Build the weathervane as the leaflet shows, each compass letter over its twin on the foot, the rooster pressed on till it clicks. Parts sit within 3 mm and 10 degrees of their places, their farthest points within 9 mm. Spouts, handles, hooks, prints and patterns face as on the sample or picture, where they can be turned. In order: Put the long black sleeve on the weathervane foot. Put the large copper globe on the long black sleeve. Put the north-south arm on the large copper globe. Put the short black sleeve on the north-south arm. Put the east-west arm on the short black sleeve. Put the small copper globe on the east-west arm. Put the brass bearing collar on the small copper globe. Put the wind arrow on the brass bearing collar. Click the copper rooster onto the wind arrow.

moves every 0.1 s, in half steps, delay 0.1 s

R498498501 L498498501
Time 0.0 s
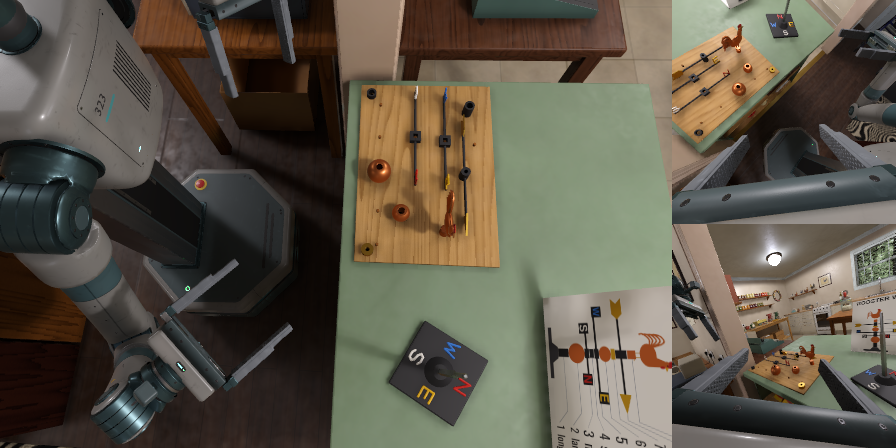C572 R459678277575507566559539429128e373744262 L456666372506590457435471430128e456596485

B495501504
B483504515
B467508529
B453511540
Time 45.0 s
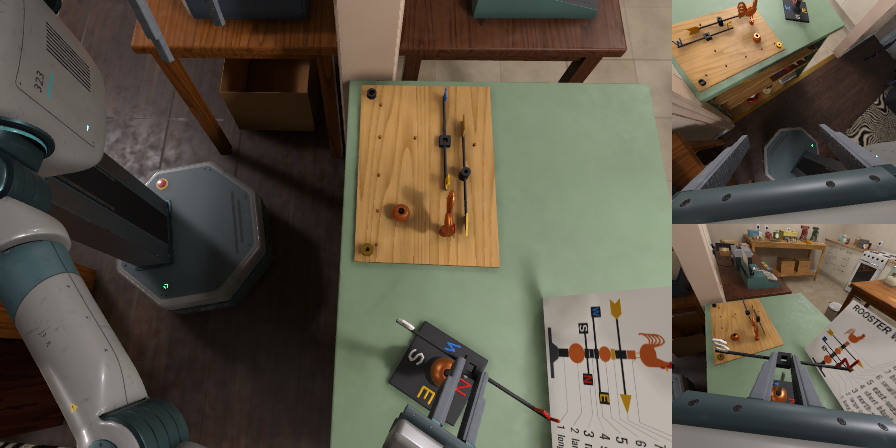C572 R538670246543562566583500445025e428644224 L423666393513590459448471420128e403595505

R496528499
R496528503
R496542503e500514500
R496558503e500518500
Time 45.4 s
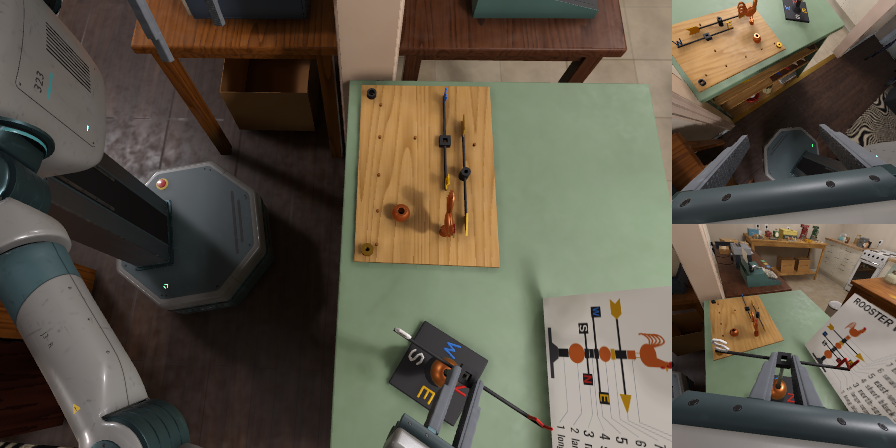C572 R538675244543562566583500445025e427646224 L423666393513590459448471420128e403595505

R496570501
R496568503
R496560501
R496552503
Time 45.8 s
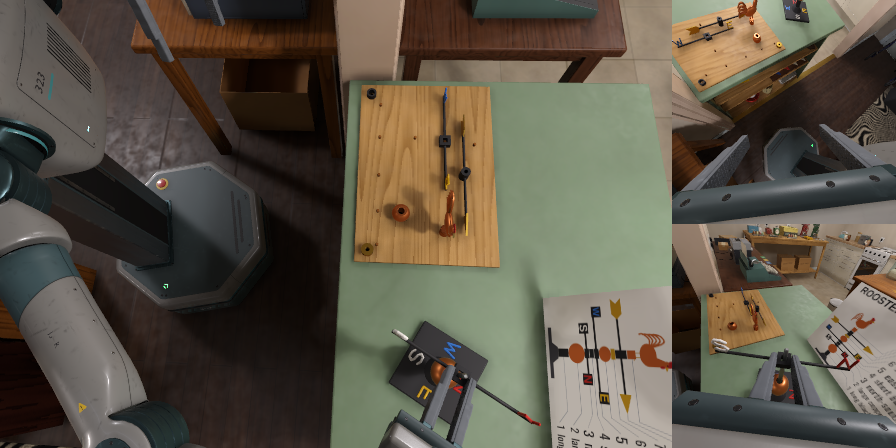C572 R538687244543562566583500445025e426649223 L423666393513590459448471420128e402595505

R498560502
R496572503
R496574503
R496566503
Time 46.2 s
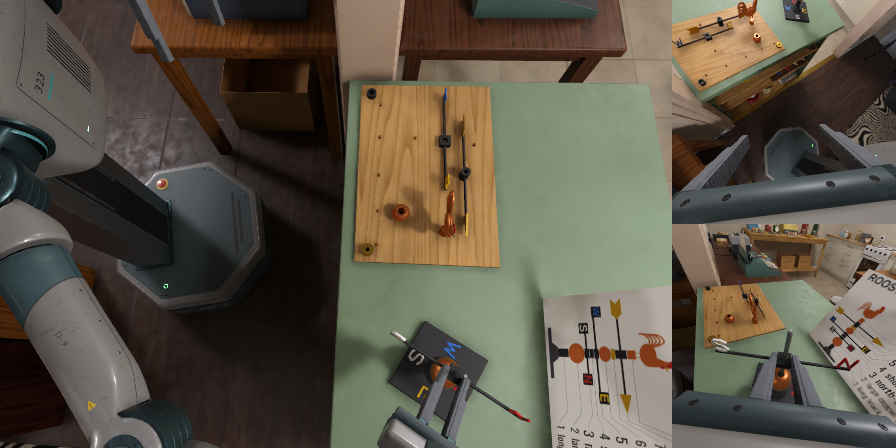C572 R538698244544562566583500445025e426654224 L423666393513590459448471420128e402595505

R496546503
R496528503
hold
hold
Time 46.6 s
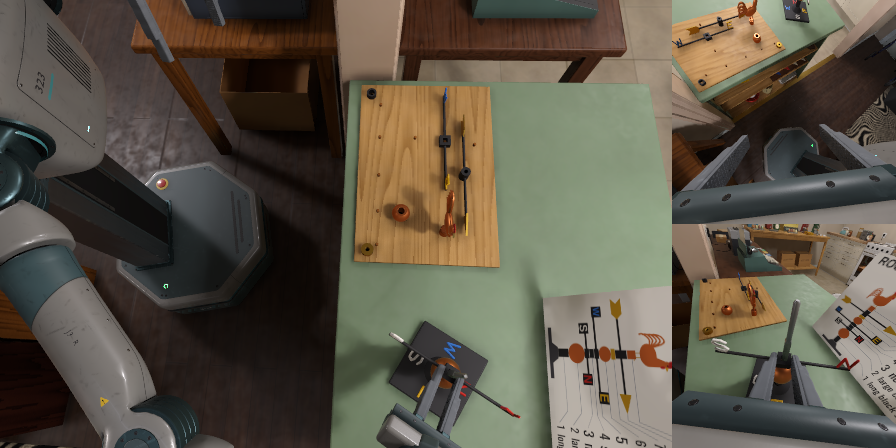C572 R538708244544562566583500445025e427658225 L423666393513590459448471420128e402595505

hold
R496496503500500500515
hold
hold
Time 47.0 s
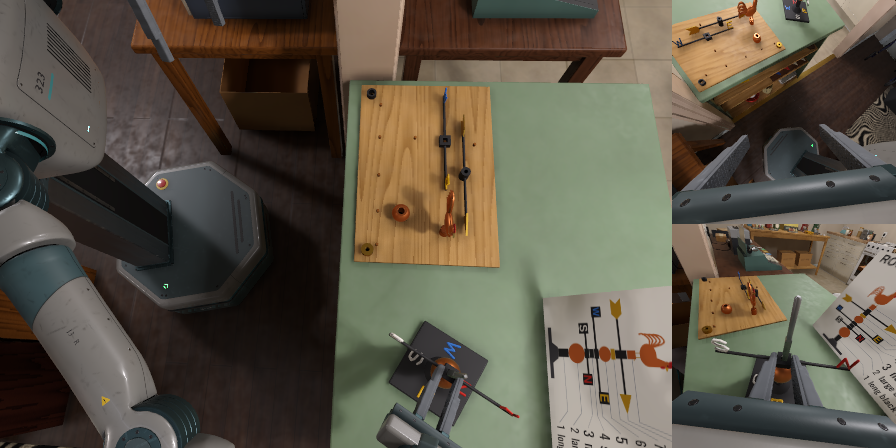C572 R538708244543562566583500445040e427658225 L423666393513590459448471420128e402595505

hold
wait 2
R493490493
R485480485
R471460465
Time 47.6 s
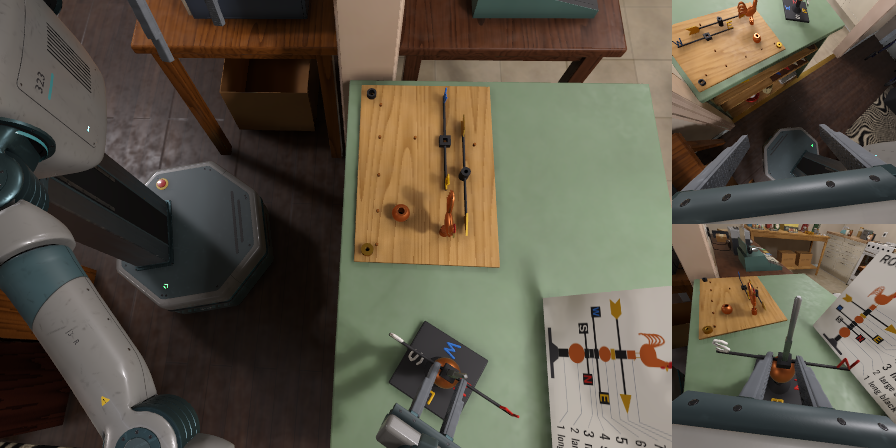C572 R537707243543562566583500445040e426658225 L423666393513590459448471420128e402595505

R458442451500498498506
R446426443
R437420451
R441428481500498500500
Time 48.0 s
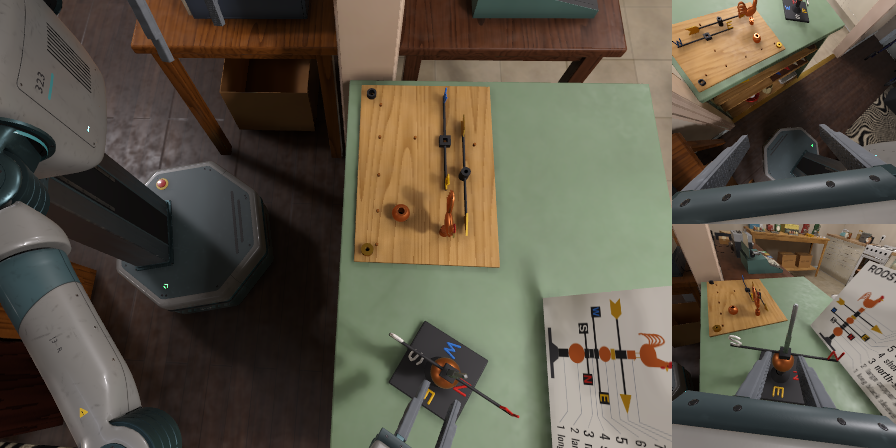C572 R530698235543562566584499445046e422655221 L423666393513590459448471420128e403595505

R448444516500496500500
R462470565500494502500
R473488599500494502500
R480502626502494500500
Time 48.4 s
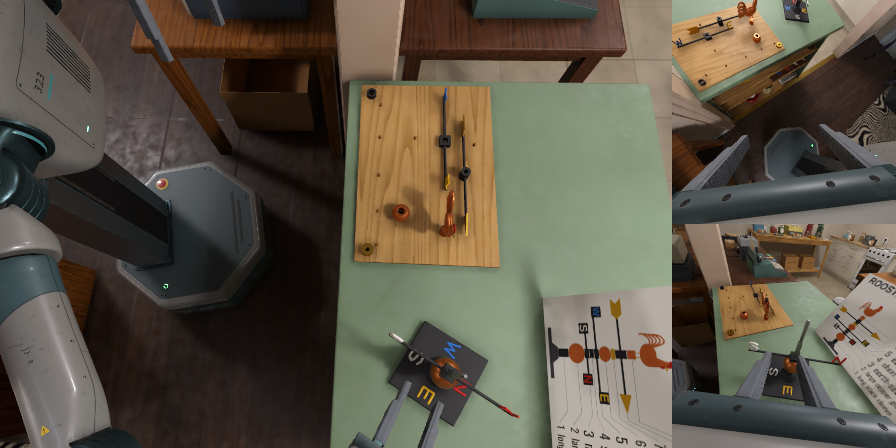C572 R522690239542562566585500447046e412650215 L423666393513590459448471420128e402595505

R482506634502494500500
R483508638502494500500e495498497
R485508640500492500500
R485508640
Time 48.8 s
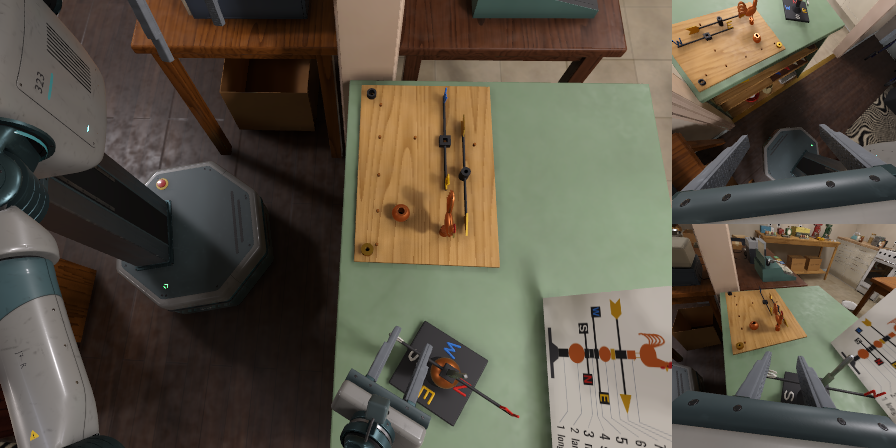C572 R520692261540562568586500450046e408650213 L423666393513590459448471420128e403595505

R485508640500492500500
R483508640502494500500
R485508640502492500500
R485508638
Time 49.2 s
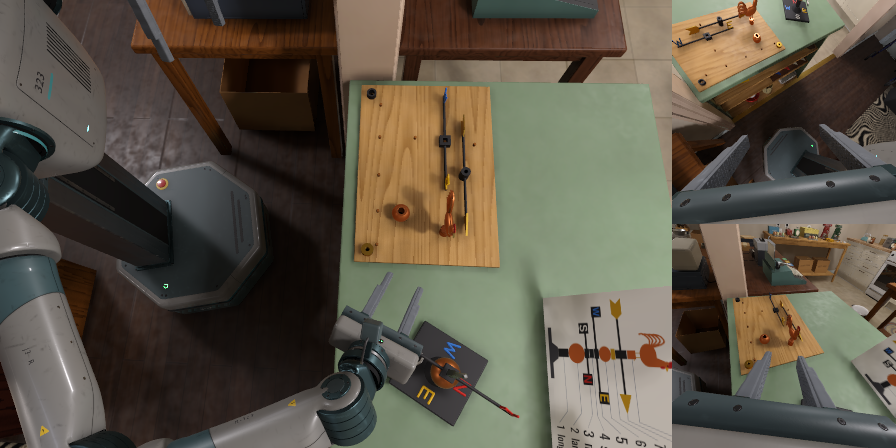C572 R518694285537562569588500453046e410651214 L423666393513590459448471420128e403595505

R485508638500494500500e546506526
R485508638500494500500e551508531
R485508638500492500500e558504535
R485510638
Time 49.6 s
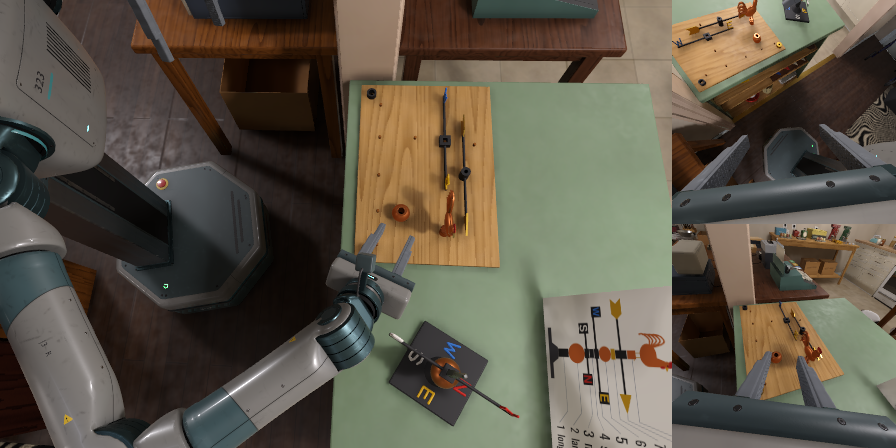C572 R515696312534562571590500457046e420653219 L423665393513590459448471420128e403595505

R485510638502494500500
R483508638502494500500
R483508638500492500500
R485508638
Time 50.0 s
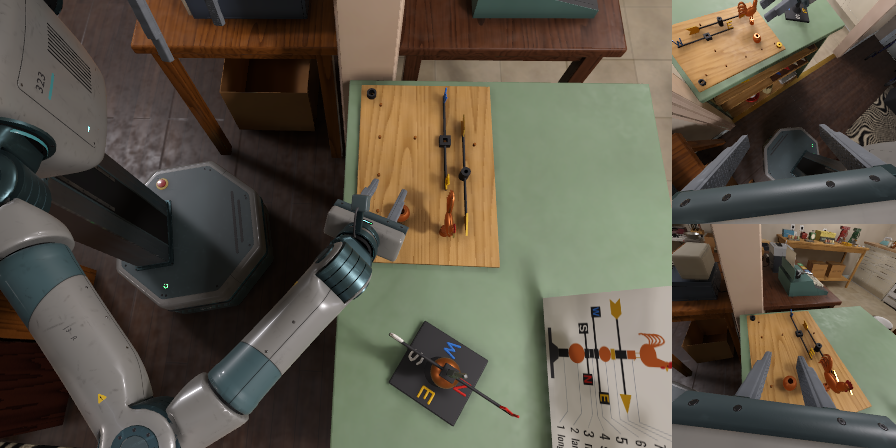C572 R513698332532561572591500459046e428654225 L423666393513590459448471420128e403595505

R485508640500494498500
R485508638500494498500e574504575
R483510638500494500500e573502579
R485510638500494500500
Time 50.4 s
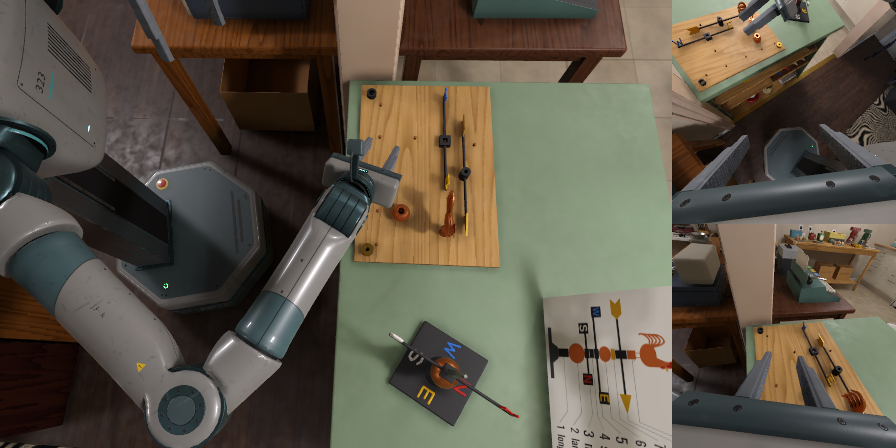C572 R511700359529562573593500463046e443655240 L423666394513590459448471420128e403595505

R484512636500494500500
R486518635502494498500
R483528632502494500500
R485544627500494500500e553530602
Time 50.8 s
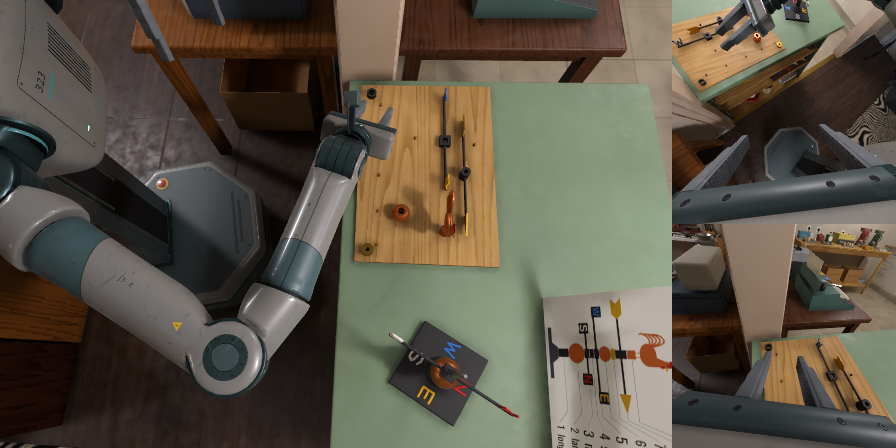C572 R509703380526562574594500467046e452657251 L423666394513590459448471420128e403595505

R485556619500494500500e547532603
R488570602500494498500
R489574580500494498500
R492562553
